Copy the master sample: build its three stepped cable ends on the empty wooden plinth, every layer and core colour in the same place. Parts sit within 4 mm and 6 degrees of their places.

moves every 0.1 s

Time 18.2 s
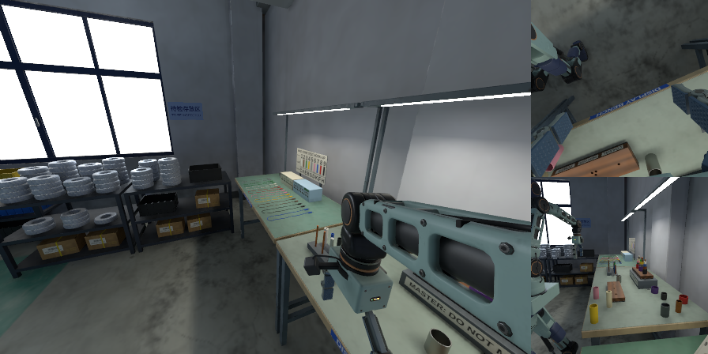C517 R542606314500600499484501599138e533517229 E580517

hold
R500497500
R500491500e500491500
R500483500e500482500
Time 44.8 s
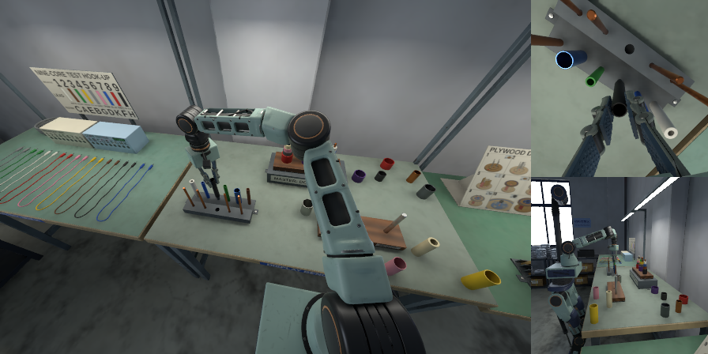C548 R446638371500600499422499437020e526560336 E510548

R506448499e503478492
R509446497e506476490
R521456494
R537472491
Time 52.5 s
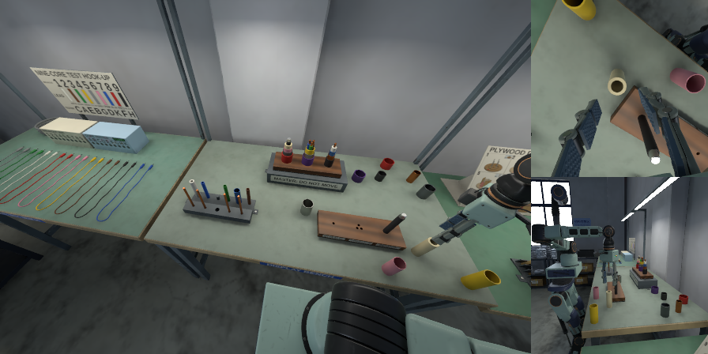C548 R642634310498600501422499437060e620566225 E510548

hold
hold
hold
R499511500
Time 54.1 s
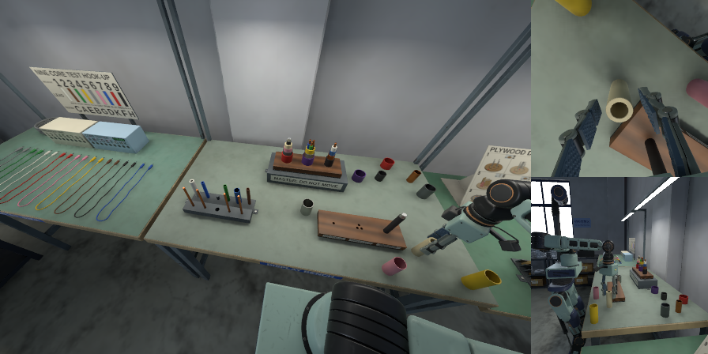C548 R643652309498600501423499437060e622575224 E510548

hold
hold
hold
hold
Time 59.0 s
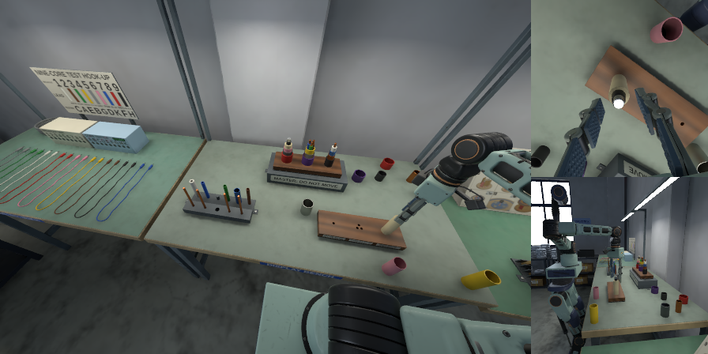C548 R618631326499600500423499437055e622560239 E510548

R495467482e491484483
R491479469e490490470
R488494459e489498461
R487507455e488504457
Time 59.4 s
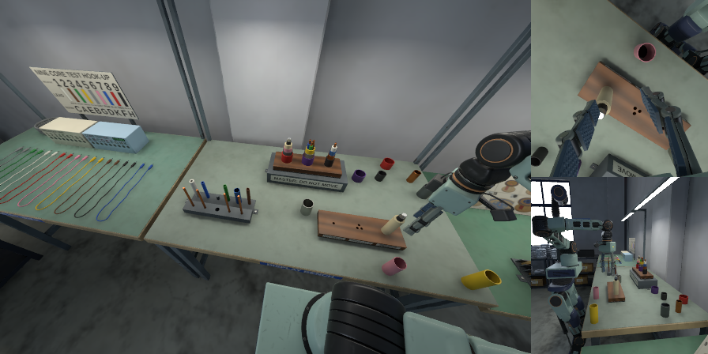C548 R614623312499600501423500437065e617555226 E510548

R488516458e489509460
R490526465
R491531470
R493529477
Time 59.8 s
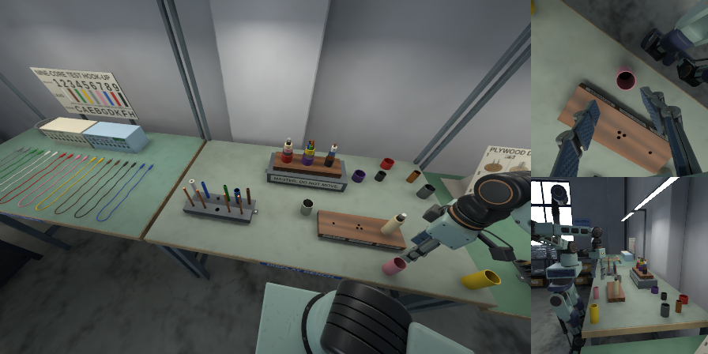C548 R609635297499600501423500437065e612561210 E510548

R495521484
R497512491
hold
hold
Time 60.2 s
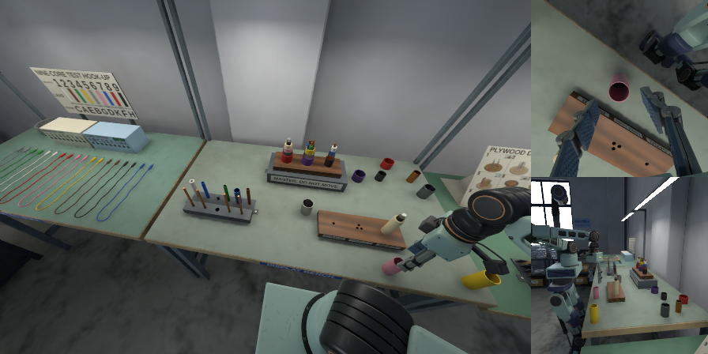C548 R608639294499600501423500437065e611563206 E510548

hold
R501510500e503508501
R501521500e505513501
R501526500e505513501
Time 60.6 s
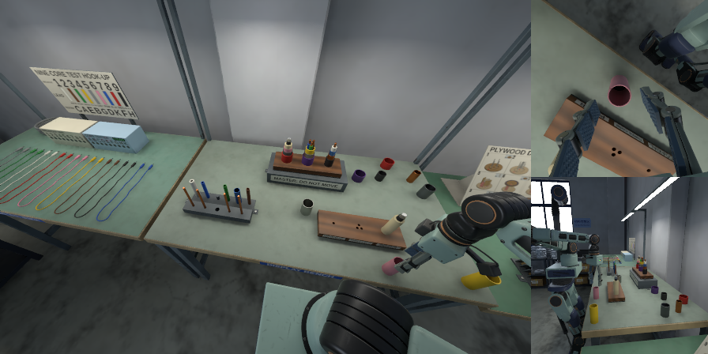C548 R608645294498600500423499437065e612566206 E510548

R500526500e505513503
R500522500
R500518500
R500513500
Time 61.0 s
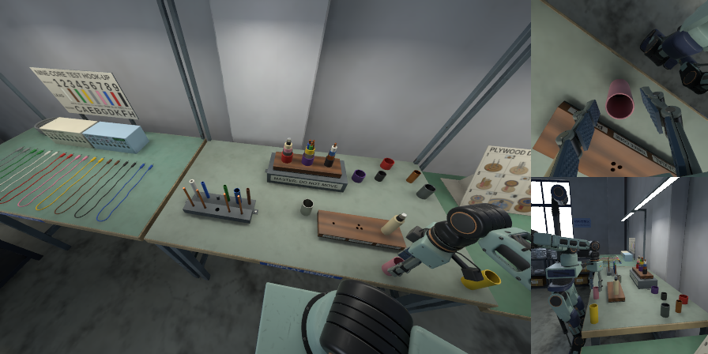C548 R608654294498600500423499437065e614570207 E510548

R500510500500501500500
R500506500
hold
hold
hold
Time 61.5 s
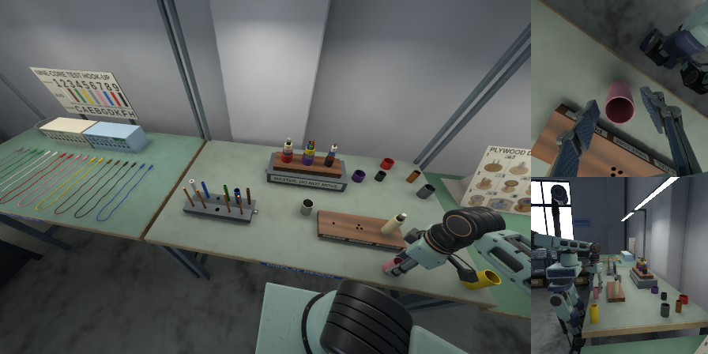C548 R608656294498600500422499437065e614571207 E510548

R500500500500500500464
hold
hold
hold
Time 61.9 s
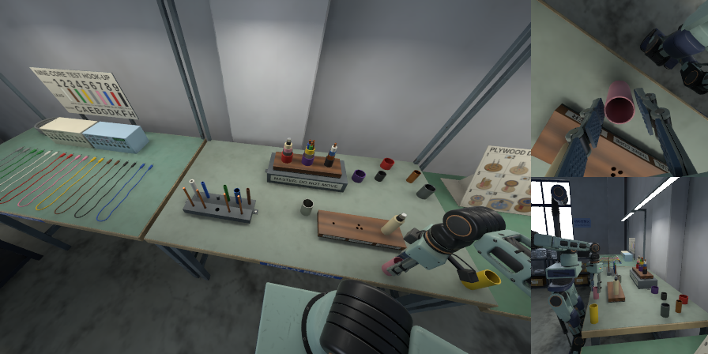C548 R608656294498600500422499437048e614571207 E510548

hold
hold
hold
hold
R500492502
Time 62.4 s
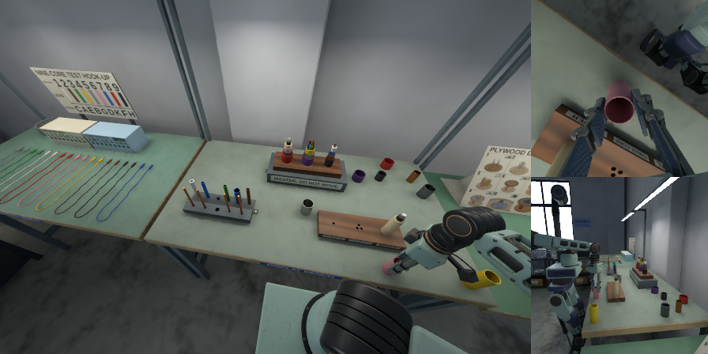C548 R608656294498600500422499437038e614571207 E510548

R501478504e499492502
R503464508e499485506
R505454514e500479513
R506450520e502477519
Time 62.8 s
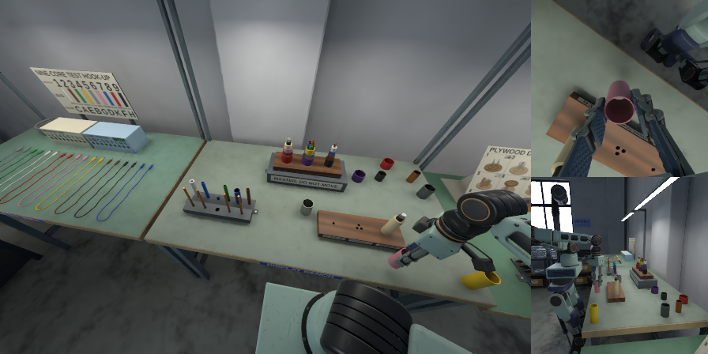C548 R610642298499600501422499437037e614565210 E510548

R507449523e502476522
R507450524e502476524
R507450525e501477526
R509456531e503480532
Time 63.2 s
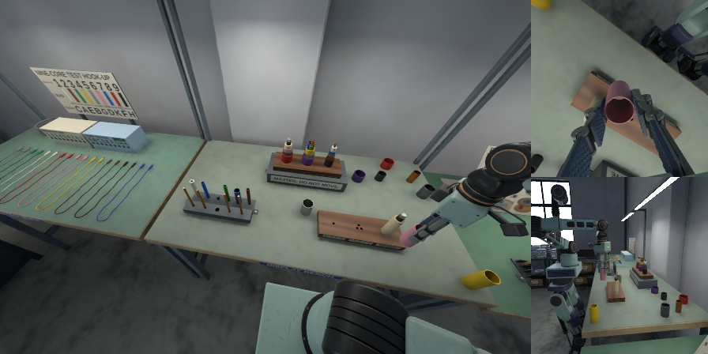C548 R613620307498600500422499437037e614555220 E510548

R511467539e506484541
R512479542e507490543
R511490538
R508497525
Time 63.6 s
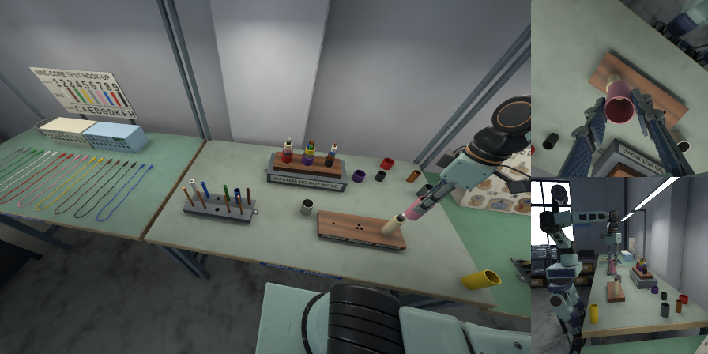C548 R618610324497600499422498437037e617550237 E510548

R504499511
hold
hold
hold
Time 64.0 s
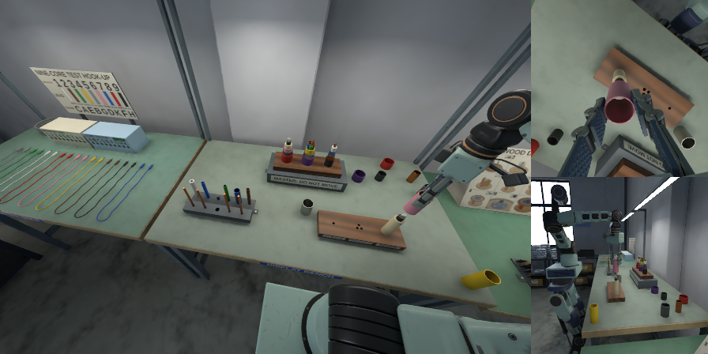C548 R619610326498600500422499437037e617550240 E510548

R500512501
R500524500
R500528500e506513499
R500527500e506514499
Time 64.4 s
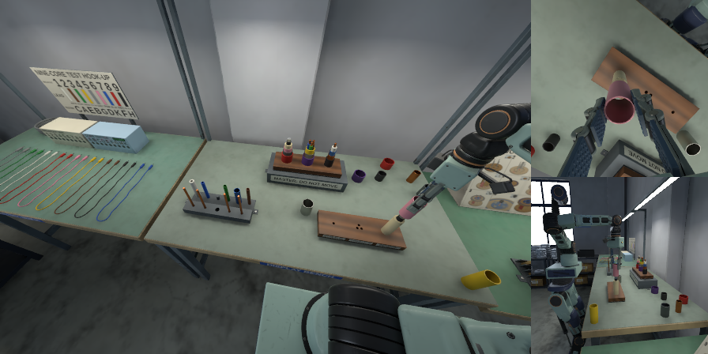C548 R619618327498600500422499437037e619553239 E510548

R499521500e504510499
R500514500e502505499
R500511499e502505499
R500513499e503507499
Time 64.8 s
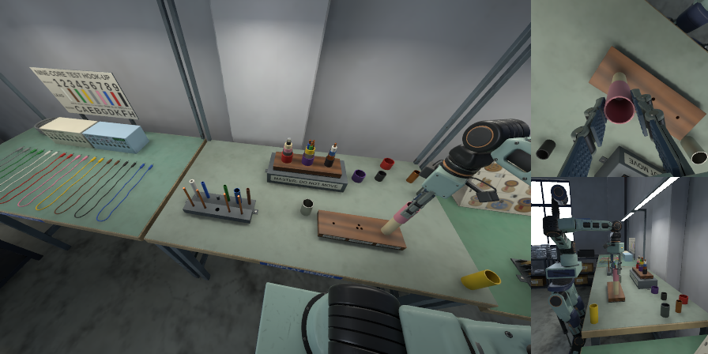C548 R619625326498600500422499437037e620556239 E510548

R500520500e503508500
R500526501e504511501
R500529500e505514501
R500530500e505514500
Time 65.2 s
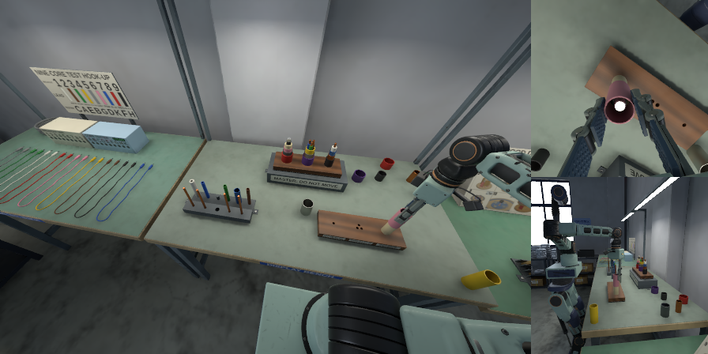C548 R619636327498600500422498437037e622561239 E510548

R500530500e504513500
R500527500e504513500
R500520499e503511500
R500514499500500500514
